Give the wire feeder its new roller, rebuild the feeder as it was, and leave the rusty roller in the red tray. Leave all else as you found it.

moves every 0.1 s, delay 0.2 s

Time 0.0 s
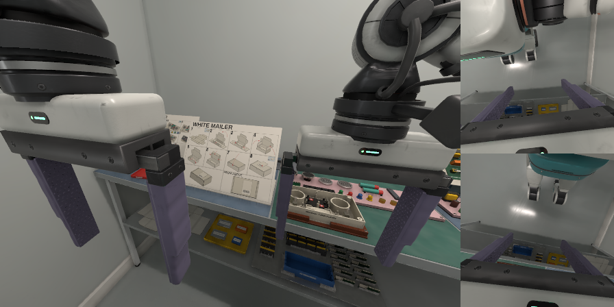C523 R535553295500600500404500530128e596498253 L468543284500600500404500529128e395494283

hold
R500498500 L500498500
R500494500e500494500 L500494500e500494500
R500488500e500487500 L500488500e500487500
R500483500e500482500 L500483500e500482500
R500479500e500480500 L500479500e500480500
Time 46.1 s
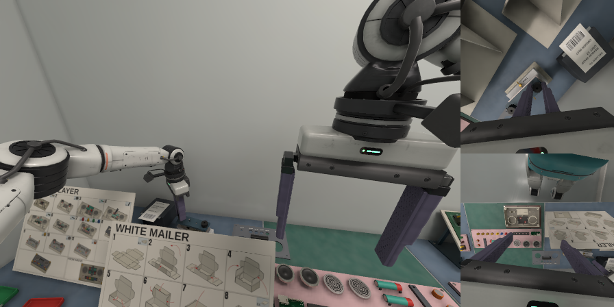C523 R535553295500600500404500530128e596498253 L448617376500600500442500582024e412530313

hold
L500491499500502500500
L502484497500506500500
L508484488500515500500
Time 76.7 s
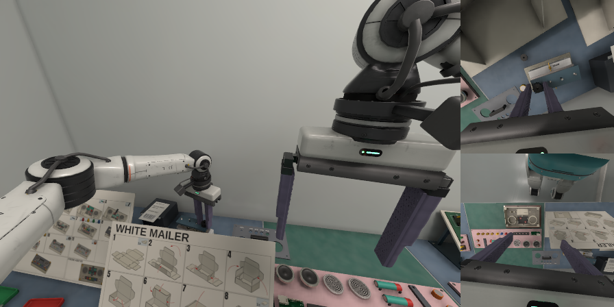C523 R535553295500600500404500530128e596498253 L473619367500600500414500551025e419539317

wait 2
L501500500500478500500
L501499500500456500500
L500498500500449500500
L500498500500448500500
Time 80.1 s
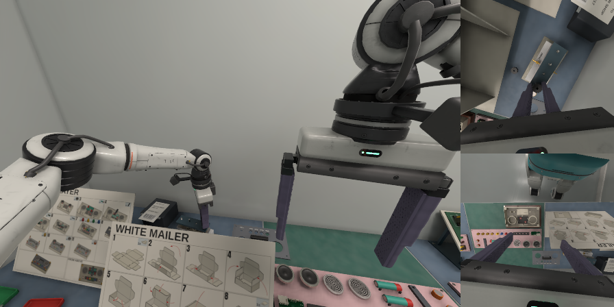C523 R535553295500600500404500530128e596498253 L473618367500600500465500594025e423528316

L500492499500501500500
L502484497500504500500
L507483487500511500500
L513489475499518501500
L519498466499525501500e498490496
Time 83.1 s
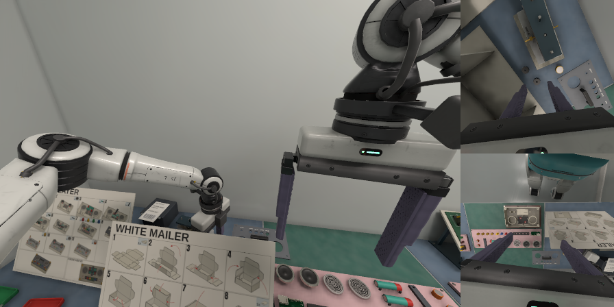C523 R535553295500600500404500530128e596498253 L483619348501600501553499585056e420525315

L469477533499491501500
L466490537500491500500
L467500536500491500500
L471505531500492501500
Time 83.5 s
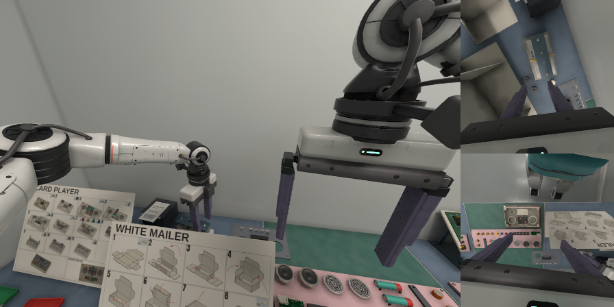C523 R535553295500600500404500530128e596498253 L470608362500600500541500591056e415524313

L481509521501495501500
L491512510501497500500
L497508504501498500500
L500504501
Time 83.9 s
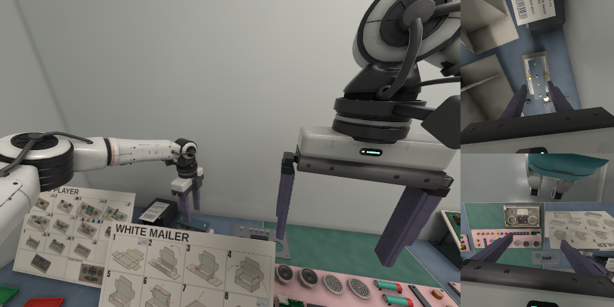C523 R535553295500600500404500530128e596498253 L461611371500600500532500595056e415528314

hold
hold
hold
L500509500
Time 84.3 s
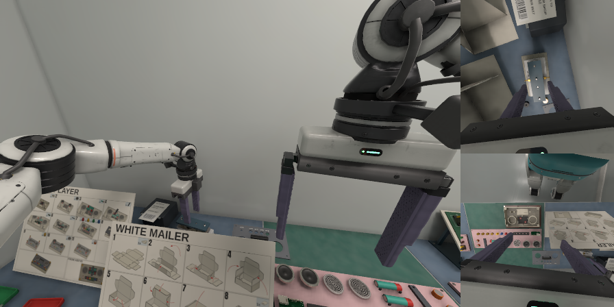C523 R535553295500600500404500530128e596498253 L461612372500600500532500595056e415528314

L500520500
L500528500
L500531500e505510503
L500526500e505509503
L500517500500500500460
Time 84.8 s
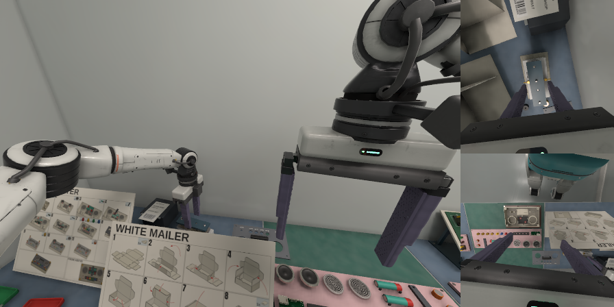C523 R535553295500600500404500530128e596498253 L461622371500600500532500595056e417532315

L500509500500500500460
L500502500500500500460
L500500500500500500460
L500499500500500500490
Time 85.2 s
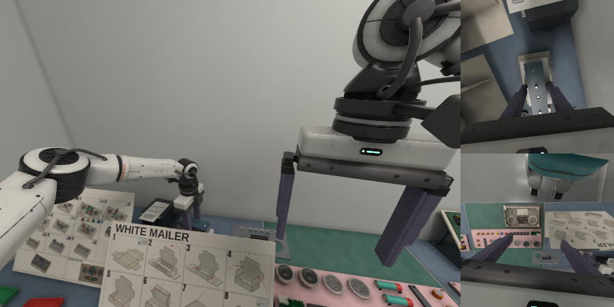C523 R535553295500600500404500530128e596498253 L461628371500600500532500595043e417535316

L500499500500500500490
L500499500500500500490
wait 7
L500491500
L500483500
L500478500
L500477499
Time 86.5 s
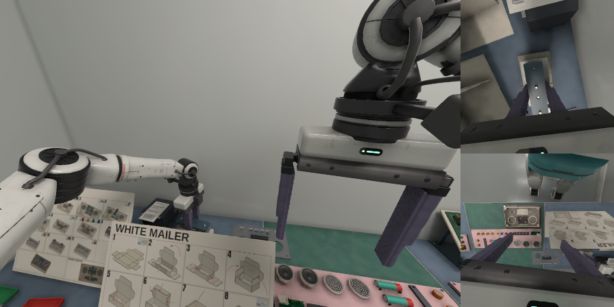C523 R535553295500600500404500530128e596498253 L461626371500600500532500595039e417533315

L500477500
L502480499
L509484495500499500500
L517489490
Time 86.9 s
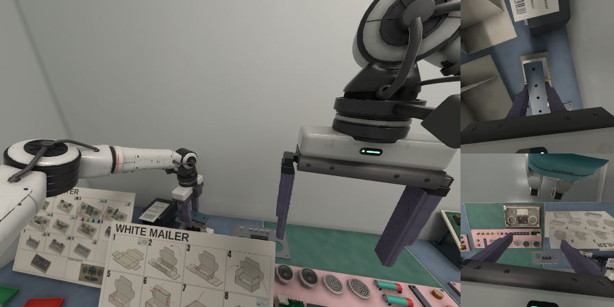C523 R535553295500600500404500530128e596498253 L461616371500600500532500595039e416529314

L528492485500498500500
L537495480500497500500
L543497476500497500500
L546498474500497500500
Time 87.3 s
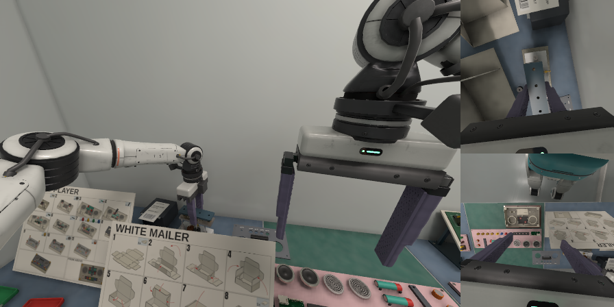C523 R535553295500600500404500530128e596498253 L470612366500600500529500596039e420526315

L547500474500497500500e527493503
L546504474500497500500e530495503
L545510474500497499500e531500503
L543516476500497499500
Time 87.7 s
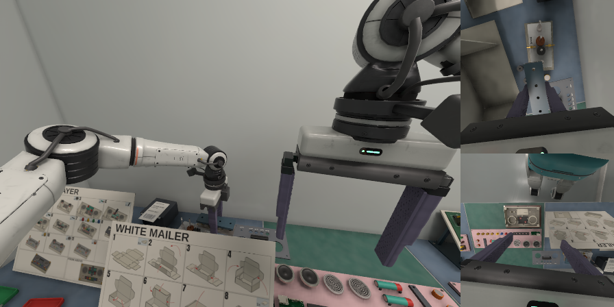C523 R535553295500600500404500529128e596498253 L490612355499600500525500597039e432523316

L536525480500497500500
L528533484500497500500
L517540490500497499500
L508543496500497499500
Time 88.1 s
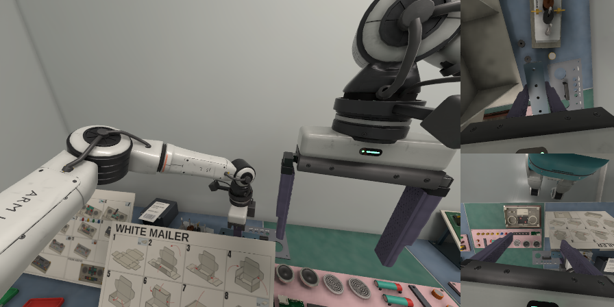C523 R535553295500600500404500530128e596498253 L508622345499600500520500598039e445528318

L503539499500497499500
L501530500
L500519500
L499512500500500500517
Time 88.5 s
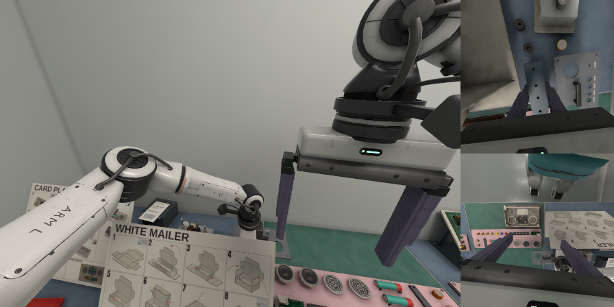C523 R535553295500600500404500530128e596498253 L511640343500600500515500599039e450538318

L500506500
hold
hold
L499500500
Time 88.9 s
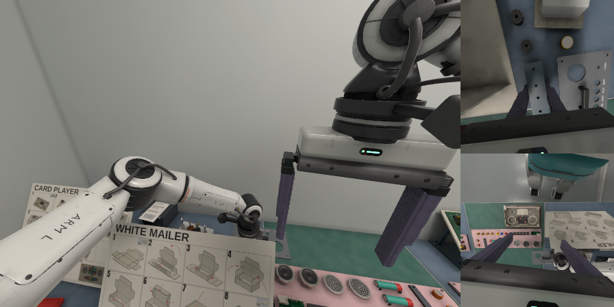C523 R535553295500600500404500530128e596498253 L512645343500600500515500599054e451540318

hold
hold
hold
hold
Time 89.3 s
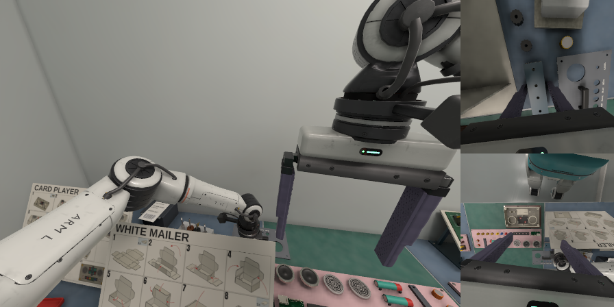C523 R535553295500600500404500530128e596498253 L511644343500600500515500599056e450540319

hold
hold
L500501500
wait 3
L500490500
L500478500500500500483
L499464500500501500500
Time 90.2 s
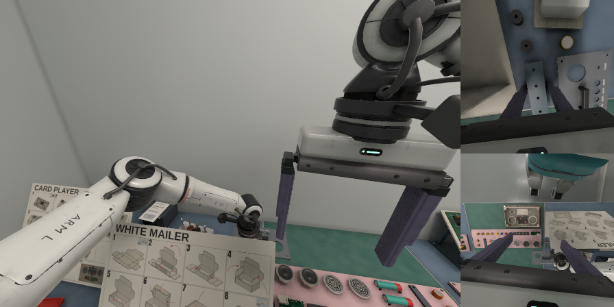C523 R535553295500600500404500530128e596498253 L511643343500600500515500599056e450540318

L497455501500502500500
L490452506500503500500
L481455510500503501500
L471462516500503501500
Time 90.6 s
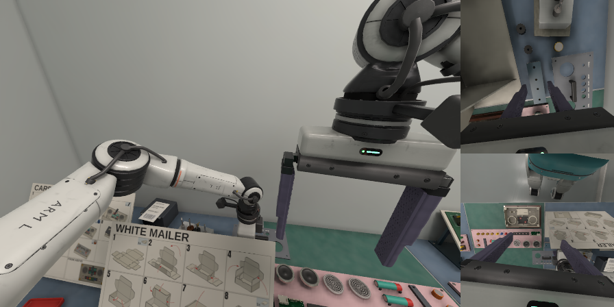C523 R535553295500600500404500530128e596498253 L509625345500600500518500598039e444529318

L463471520499503500500
L458480523499504500500
L455488524500504500500e471495496
L453494525500503500500
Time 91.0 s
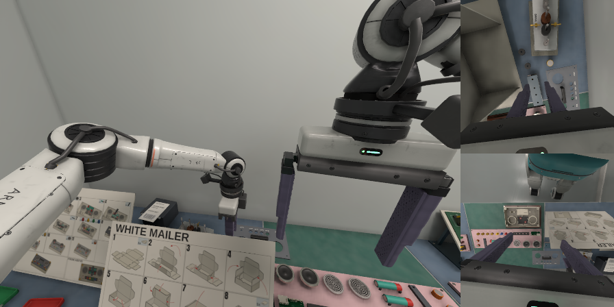C523 R535553295500600500404500530128e596498253 L494611353500600500523500597039e431523316

L453498525500503501500
L453500526500503501500
L454501525500503500500
L457504523500503500500
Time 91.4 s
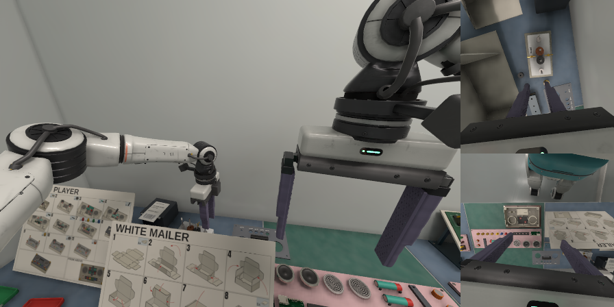C523 R535553295500600500404500530128e596498253 L473609364500600500528500596039e419524314

L463507520
L476509513501501501500
L489509507501501501500
L496506502
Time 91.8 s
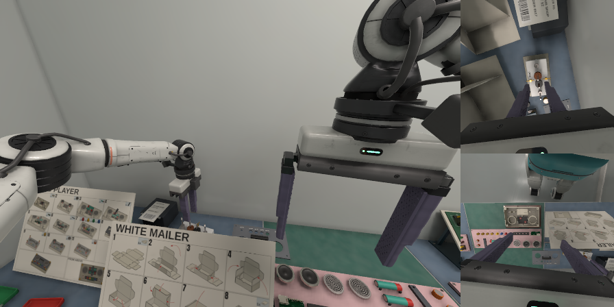C523 R535553295500600500404500530128e596498253 L457612372500600500531500595039e413528313

L499503501
L500501500500500500500
hold
hold
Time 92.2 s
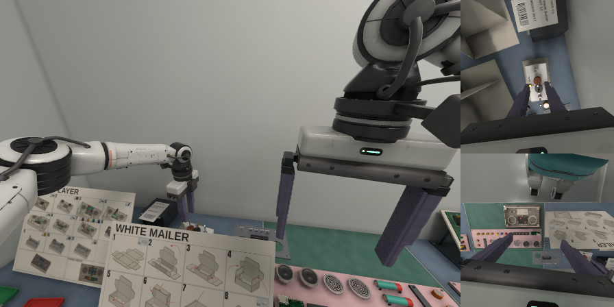C523 R535553295500600500404500530128e596498253 L456614373500600500532500595039e413529314

L500507500
L500514501
L500521501
L500526500
L500527500
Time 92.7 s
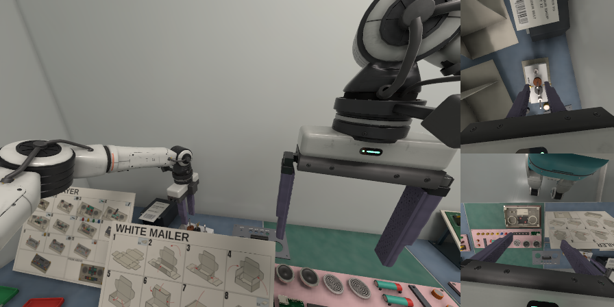C523 R535553295500600500404500530128e596498253 L456620373500600500532500595039e414531314

L500525500
L500519500
L500512500500500500461
L500506500
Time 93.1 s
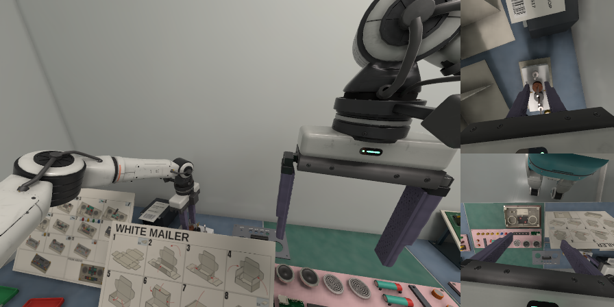C523 R535553295500600500404500530128e596498253 L456630373500600500532500595039e415537315

L500502500
hold
hold
hold
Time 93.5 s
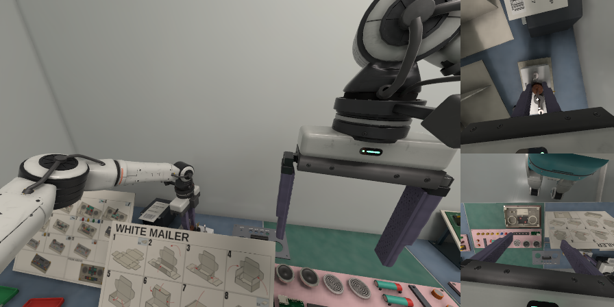C523 R535553295500600500404500530128e596498253 L456632373500600500532500595028e416538316

hold
L500490500
L500479500e498486498
L500470500
L500466500500501500500
L500463499500503500500
L498461498500506500500
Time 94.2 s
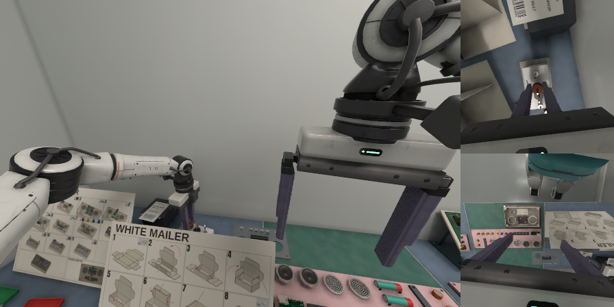C523 R535553295500600500404500529128e596498253 L456622373500600500532500595028e414531314

L491458493500512500500
L483456486500517500500
L475459480499519500500
L469464476499519500500
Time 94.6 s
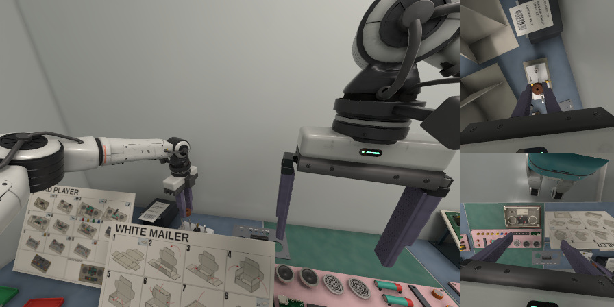C523 R535553295500600500404500530128e596498253 L453604371500600501545499589028e407523310

L466470473499519500500
L464473471499519501500
L462476471499519501500e466500471
L460480471499519500500e467505470
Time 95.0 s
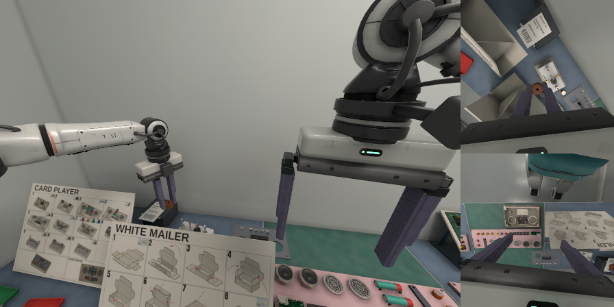C523 R535553295500600500404500530128e596498253 L440589360500600500569499572028e391521299

L457491473499519500500
L454502475499519501500
L454514478499520501500
L455522480499520500500
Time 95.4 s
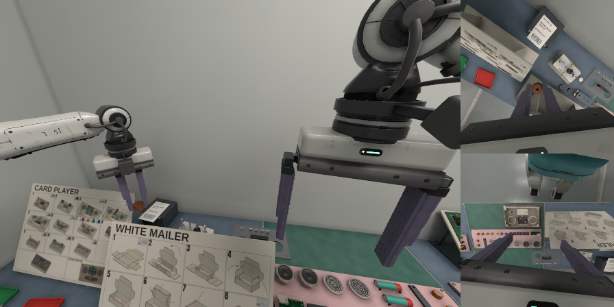C523 R535553295500600500404500530128e596498253 L422582348500600501587499549028e376527285

L457526480499519500500
L459528479500519501500
L461528477500519501500
L463528475500519500500
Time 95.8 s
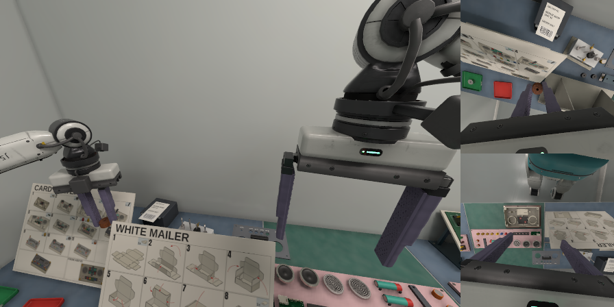C523 R535553295500600500404500530128e596498253 L402592338501600500598499521028e367541271

L464528474500519500500
L464529472500518501500
L465529471500512501500e497521462
L466528471e499516463
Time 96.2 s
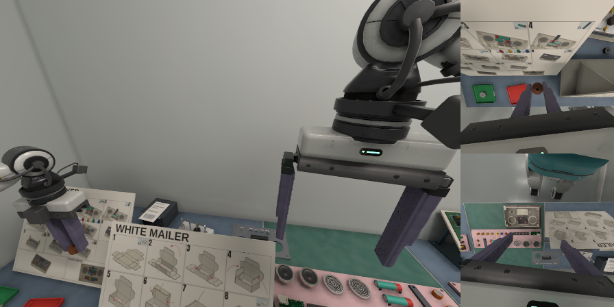C523 R535553295500600500404500530128e596498253 L386605327501600500600500492028e363554254

L467528471499501500500
L468530472
L473533476
L479534481e504510478
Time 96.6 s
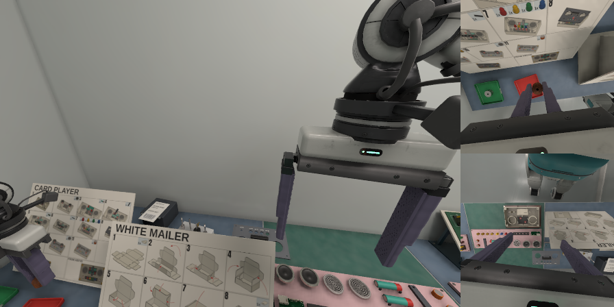C523 R535553295500600500404500530128e596498253 L370618314500600500599500485028e363561238

L488527489e504510488
L495519496
L499510500
hold
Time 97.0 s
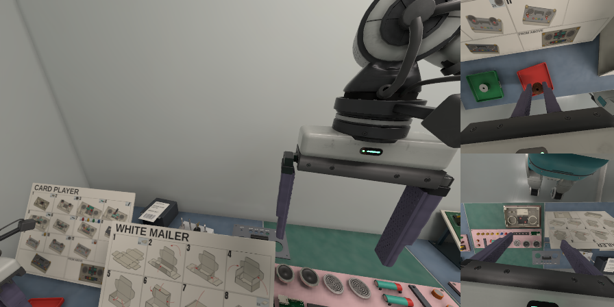C523 R535553295500600500404500529128e596498253 L363631307500600500599500485028e365564232

L501500500
L500500500
hold
hold
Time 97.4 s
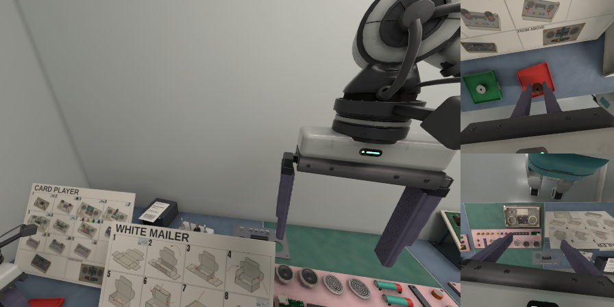C523 R535553295500600500404500530128e596498253 L363633307500600500599500485028e365564232

hold
L500505503
L499512505
L498518504
L499521502
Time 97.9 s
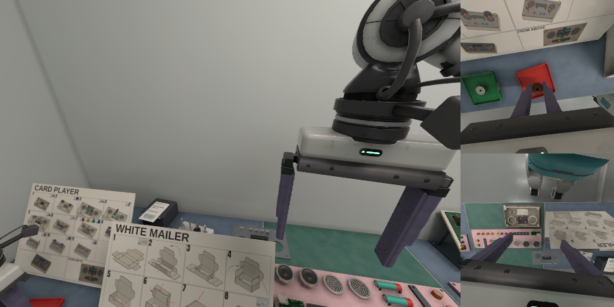C523 R535553295500600500404500530128e596498253 L362636308500600499599500485028e364564233

L500517501e501504500
L500510500501500500510
L500504500
hold
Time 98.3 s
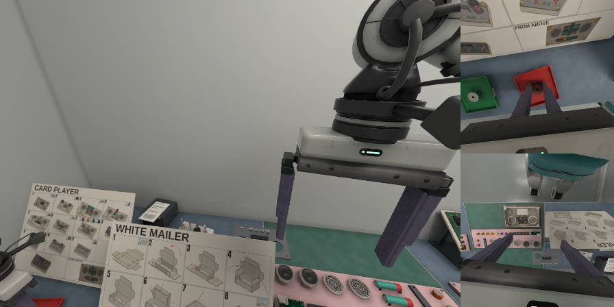C523 R535553295500600500404500530128e596498253 L362643309500600500599500485028e365565234

hold
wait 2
L500492499
L499482500500500500506
L495475501
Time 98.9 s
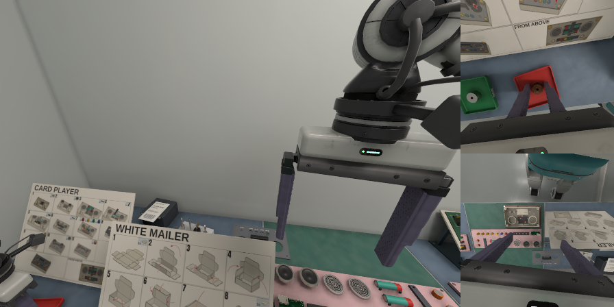C523 R535553295500600500404500530128e596498253 L362643309500600500599500485038e365564234

L488473502e499498502
L474477504e499498506
L462483506e498495511
L456490507e497492516
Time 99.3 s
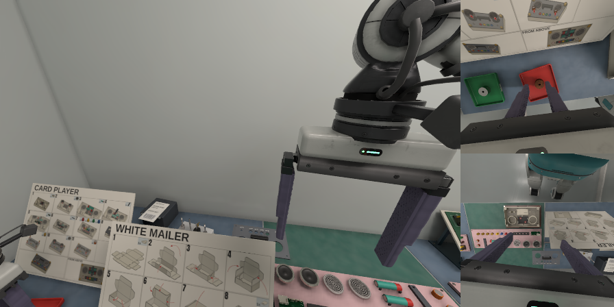C523 R535553295500600500404500530128e596498253 L358632309500600501599500485044e364563234

L453496507e497492519
L452499508e497490523
L453501508e498489526
L457504507e499489527
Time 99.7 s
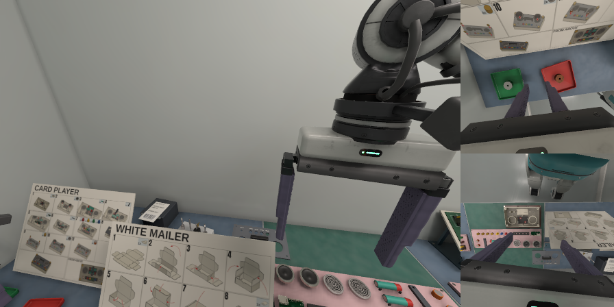C523 R535553295500600500404500530128e596498253 L338628312501600500599499485044e363559243

L464507506e500489527
L477509504
L488509502
L495507500
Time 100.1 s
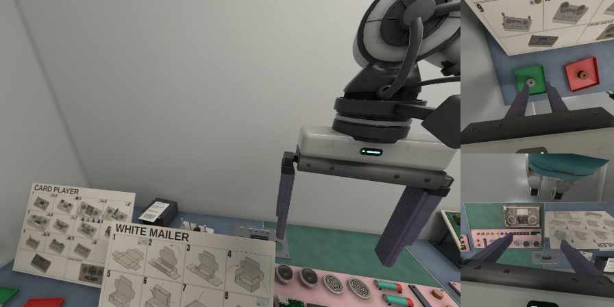C523 R535553295500600500404500530128e596498253 L321630315501600500599499485044e363554254

hold
L500501500
L500501500
hold
